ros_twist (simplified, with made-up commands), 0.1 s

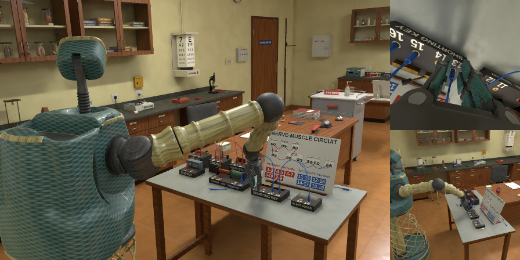R 797 -444 66, 30 -2 -95, 4 100 -1, 22. Base. Camera -906 -936 817, 87 43 -24, 44 -90 -4

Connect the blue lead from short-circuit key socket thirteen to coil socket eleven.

twist: {linear: {x: -0.054, y: 0.007, z: 0.116}, angular: {x: 0.06, y: 0.12, z: -0.17}}
gripper: {position: 0.022}
cmd_vel: {linear: {x: 0.000, y: 0.000}, angular: {z: 0.00}}
